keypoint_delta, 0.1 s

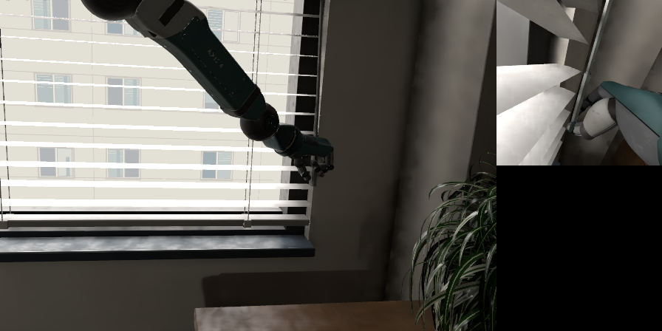R 166 236 1024, 17 83 54, 94 -29 15, 8, tips 15 31 124, 15 63 126, 7 44 73. Camera 1166, 1 21 98, 100 -6 0

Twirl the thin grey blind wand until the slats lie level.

R500499493476508497527492504t500478500i500522500m500500500
